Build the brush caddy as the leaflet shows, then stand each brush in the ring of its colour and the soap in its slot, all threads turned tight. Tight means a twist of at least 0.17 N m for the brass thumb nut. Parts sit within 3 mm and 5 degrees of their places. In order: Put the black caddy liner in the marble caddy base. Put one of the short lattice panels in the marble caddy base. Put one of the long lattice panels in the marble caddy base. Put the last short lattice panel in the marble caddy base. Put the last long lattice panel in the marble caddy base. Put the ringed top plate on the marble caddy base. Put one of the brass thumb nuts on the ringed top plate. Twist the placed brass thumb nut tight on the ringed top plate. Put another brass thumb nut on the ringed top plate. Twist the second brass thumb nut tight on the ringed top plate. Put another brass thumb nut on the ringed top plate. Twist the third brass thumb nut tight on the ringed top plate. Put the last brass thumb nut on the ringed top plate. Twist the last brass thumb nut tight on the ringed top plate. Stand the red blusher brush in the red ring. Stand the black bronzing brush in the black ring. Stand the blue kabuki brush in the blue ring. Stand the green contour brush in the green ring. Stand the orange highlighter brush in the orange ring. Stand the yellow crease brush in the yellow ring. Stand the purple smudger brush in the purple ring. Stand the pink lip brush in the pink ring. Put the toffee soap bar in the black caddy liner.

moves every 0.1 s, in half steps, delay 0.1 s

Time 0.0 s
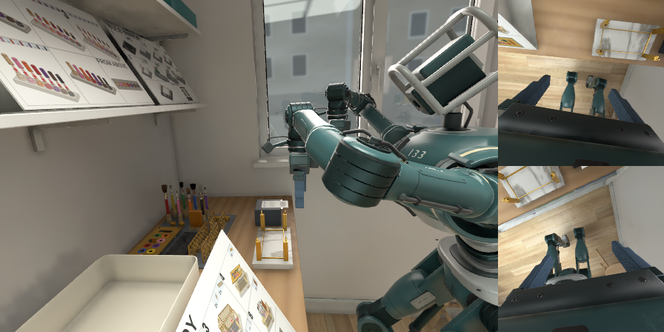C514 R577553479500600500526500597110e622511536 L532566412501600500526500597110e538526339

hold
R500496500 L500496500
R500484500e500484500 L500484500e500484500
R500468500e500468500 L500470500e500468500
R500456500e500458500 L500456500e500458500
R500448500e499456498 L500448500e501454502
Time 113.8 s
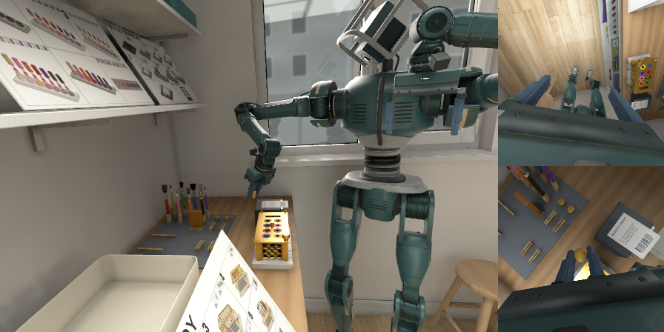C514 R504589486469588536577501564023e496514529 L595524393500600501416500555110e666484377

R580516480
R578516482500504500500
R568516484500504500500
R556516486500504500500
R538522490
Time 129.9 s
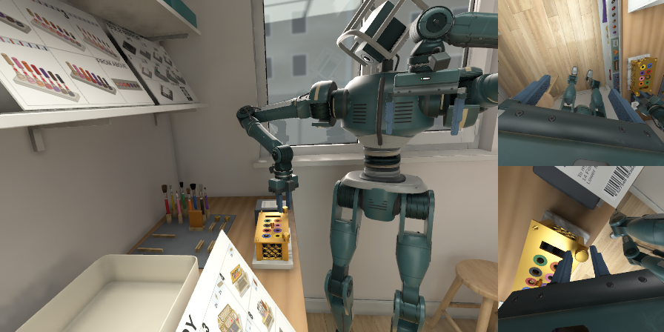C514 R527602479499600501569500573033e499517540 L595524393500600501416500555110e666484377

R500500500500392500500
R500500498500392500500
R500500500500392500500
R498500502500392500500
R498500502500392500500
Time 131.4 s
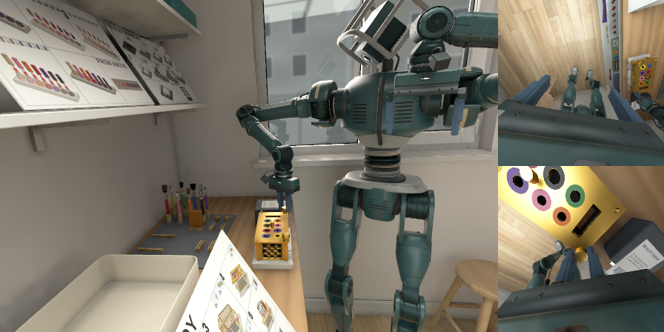C514 R528602479499600500444500583023e498515539 L595524393500600501416500555110e666484377

R498500502502612500500
R498500502502610500500
R498500500500608500500
R498500500500610500500
R498500500502608500500
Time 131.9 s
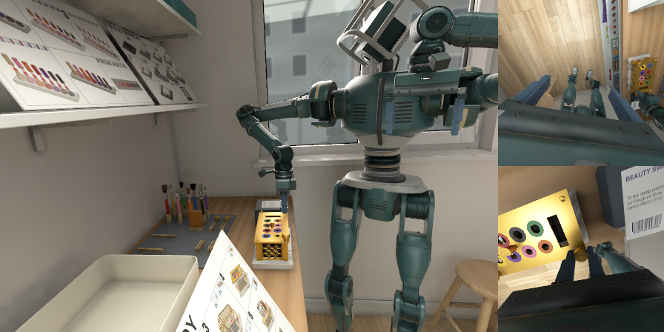C514 R528602479499600500540501592023e499516540 L595524393500600501416500555110e666484377

R498500500502606500500
R498500500500606500500
R498500500500610500500e500500502
R498500500500610500500
R498500500500608500500
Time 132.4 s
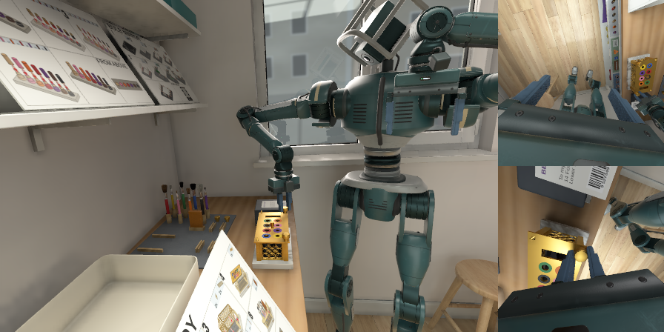C514 R528603479499600500598501518023e499517540 L595524393500600501416500555110e666485377

R498500500500608500500
R498500500500606500500e498494498
R498498500500608498500
R498498500500608498500
R498498500500608500500
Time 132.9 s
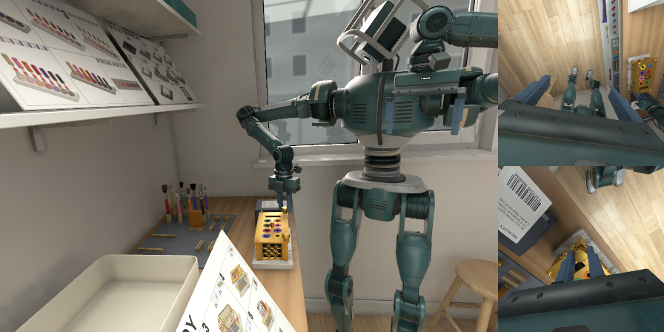C514 R528603479499600500562501422023e499517540 L595524393500600501416500555110e666484377

R498498500500608500500
R498498500500608500500
R498498500500608500500
R498498500500608500500
R498498500500608500500
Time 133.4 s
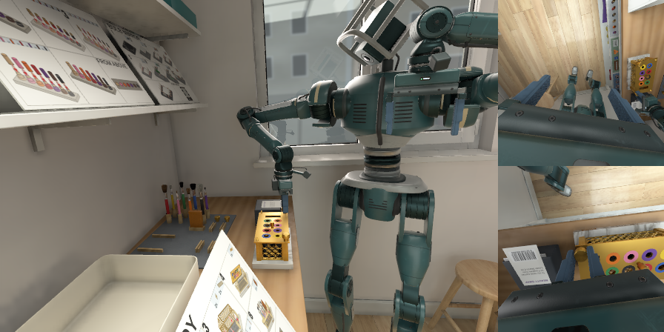C514 R528603479499600500479500402023e500518541 L595524393500600501416500555110e666484377

R498498500502600500500
R498498500502564500500
R498498500500526500500
hold
hold
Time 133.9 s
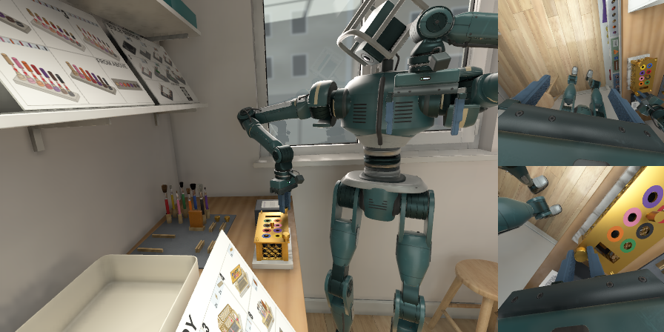C514 R528603479499600500428499431023e500518541 L595524393500600501416500555110e666484377

R498500500500496500510
R498500500500486500500
R498500500500450500500e498494494
R500500500500412500500
R500500500500392500500
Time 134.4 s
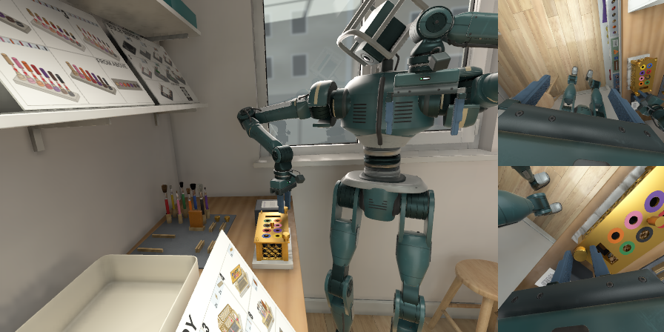C514 R527603479499600500447499415033e499518541 L595524394500600501416500555110e666484377

R502500502500390500500
R500500500500390500500
R500500500500388500500
R500500500500388500500
R500500500500390500500
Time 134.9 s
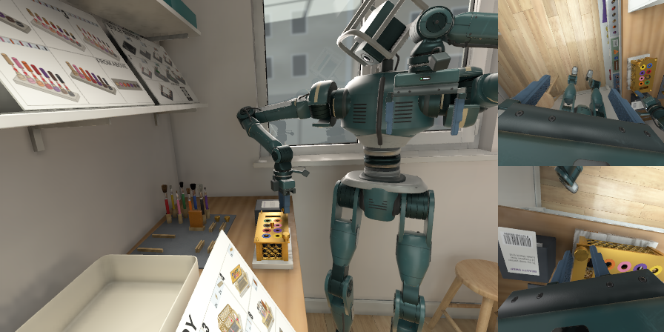C514 R527603479499600500544501410033e499518541 L595524393500600501416500555110e666484377

R500500500500388500500e496492496
R500500500498388500500
R500498500498388500500
R500500500500390500500
R500500500500388502500
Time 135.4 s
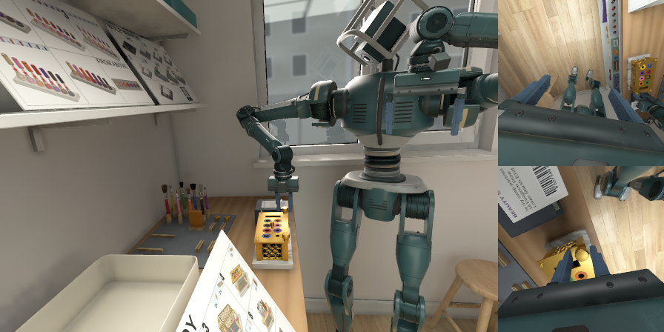C514 R527603480499600500600501491033e499517540 L595524393500600501416500555110e666484377

R500500500500388500500
R500500500500388500500
R498500500500388500500
R500500500500388500500
R500500500500390500500e496490496
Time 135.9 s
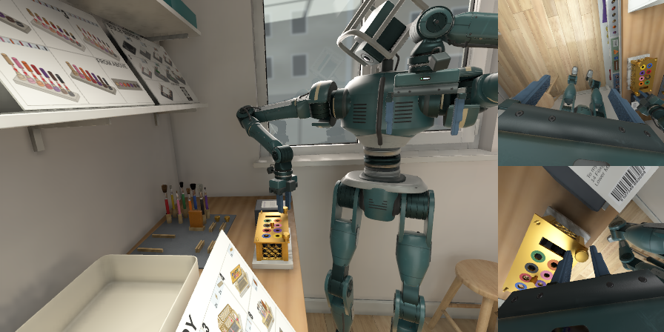C514 R527603479499600500560500580033e499517540 L595524393500600501416500555110e666484377

R500500500500388500500
R498498500500388500500
R500500502500388500500
R500500500500390500500
R500500500500390500500
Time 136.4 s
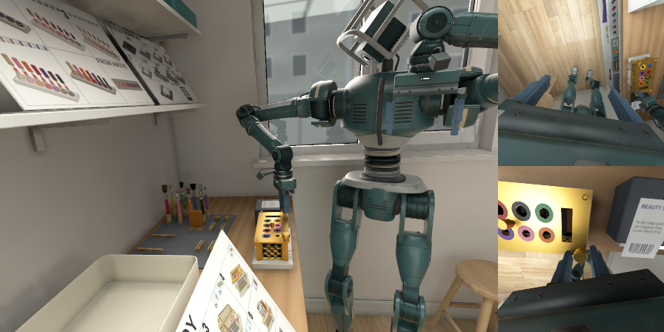C514 R527603480499600500463500593033e499515539 L595524393500600501416500555110e666484377

R500500500500388500500
R498500500500388500500
R500500500500388500500
R500500500500388500500
R500500500500396500467e498494492
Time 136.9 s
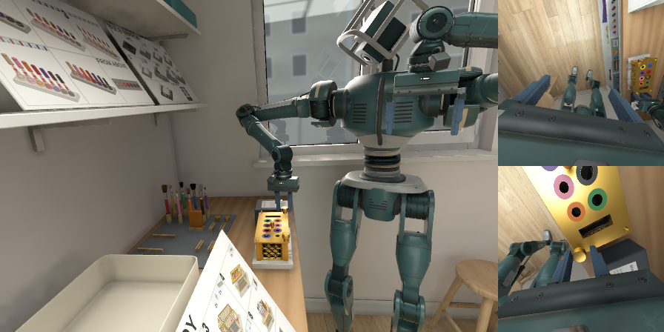C514 R527603480499600500402499518033e499515539 L595524393500600501416500555110e666484377

R500500500500434502500
R500500500500486502500
R496500500500544500500
R496500500500586500500
R496500500500608500500
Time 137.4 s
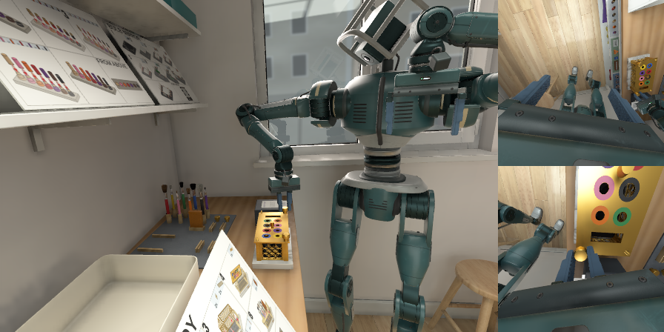C514 R528603479499600500400499510023e498515539 L595524393500600501416500555110e666484377

R496500500500612500500
R496500500500614500500
R494500500500614500500
R494500500500612500500e500498500
R494500500500612500500
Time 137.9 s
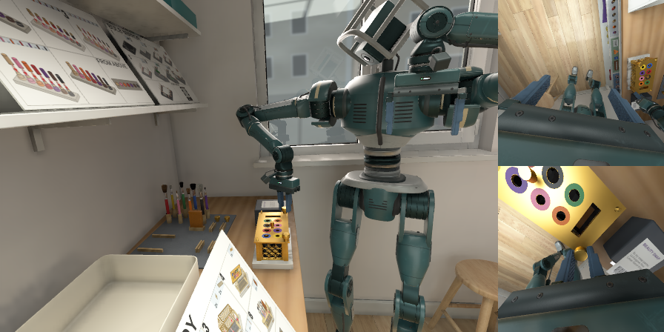C514 R528603479500600500454500589023e499515539 L595524393500600501416500555110e666484377

R494500500500612502500
R494500500502614502500
R494500500502614502500
R494500502502614502500
R494500502502612500500
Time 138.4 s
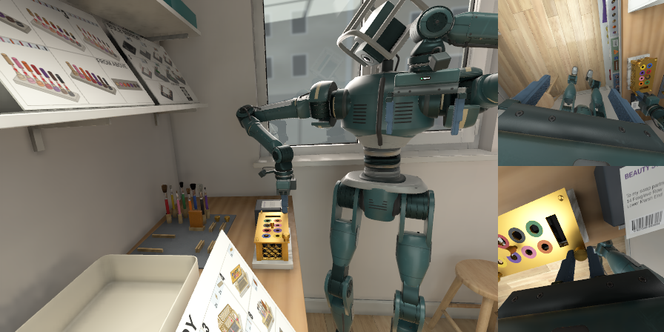C514 R528603479499600500542500591023e499516540 L595524393500600501416500555110e666485377

R494500502502612500500e500498500
R496500502502612500500
R496500502502612500500
R496500502502614500500
R496500502502614500500
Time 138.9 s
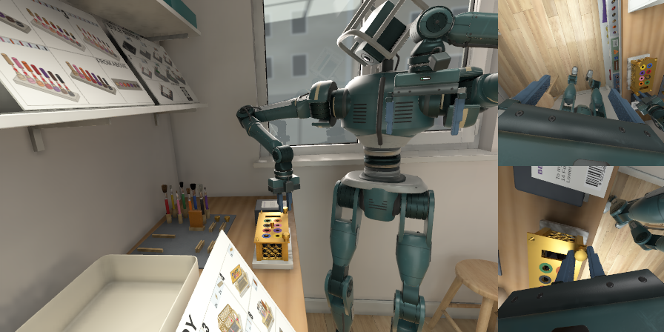C514 R528603479499600499600501504023e499517540 L595524393500600501416500555110e666484377

R496500502502612500500
R498500502502612500500
R498500502502612500500e498498500
R498500502500616500500
R498500500500614500500
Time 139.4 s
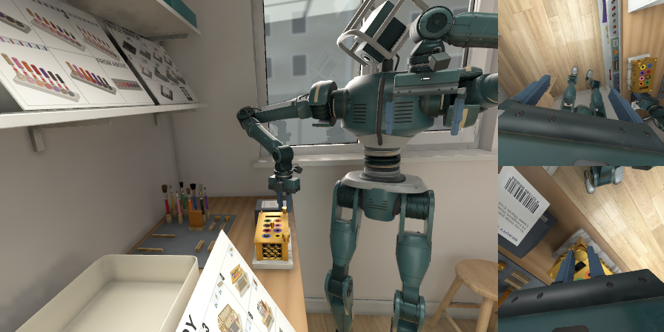C514 R528603479499600500566501424024e499517540 L595524393500600501416500555110e666485377

R498500502500610500500
R500500502500590500500
R500500500500568500500
R500500500502548500500
R500500500502534500500
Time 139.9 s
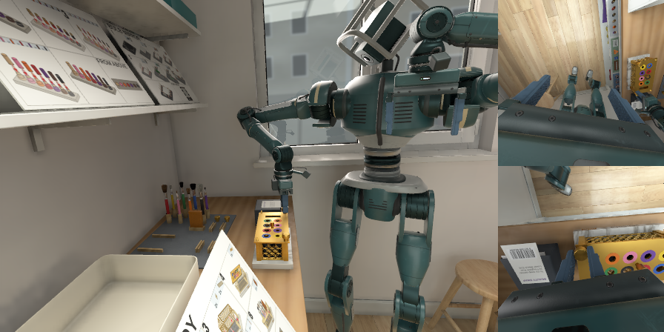C514 R527602479499600500489500401024e499518541 L595524393500600501416500555110e666484377

R500500500500520500500
hold
hold
R500500500500502500510
hold
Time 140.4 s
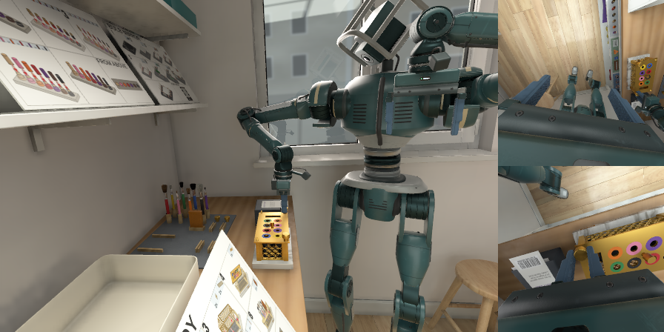C514 R527602479499600500481500402023e499518541 L595524393500600501416500555110e666484377

hold
hold
R500498500
R500484500
R498466500
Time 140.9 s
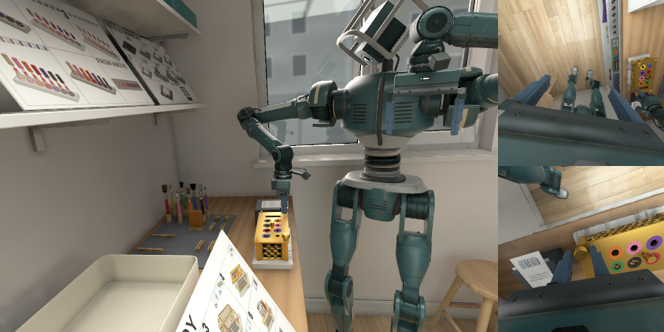C514 R527600479499600500480500402033e500518541 L595524393500600501416500555110e666484377

R494442500
R484428500500500502500
R456428502502500508500
R428442506502500512500
R408476511502500514500
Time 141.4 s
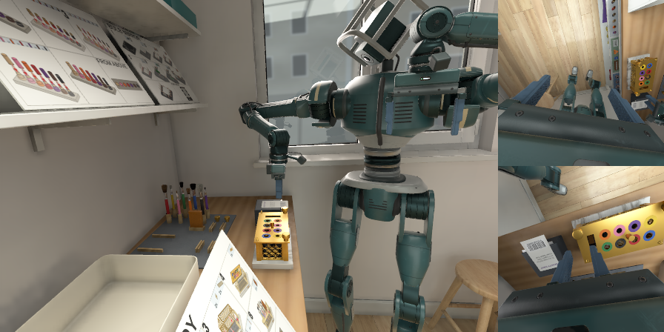C514 R519585480494600501480500402033e502511548 L595524393500600501416500555110e666485377

R398506517504500516500
R398528523504500518500
R400536529504500518500
R404540535504500518500
R408540541502500518500
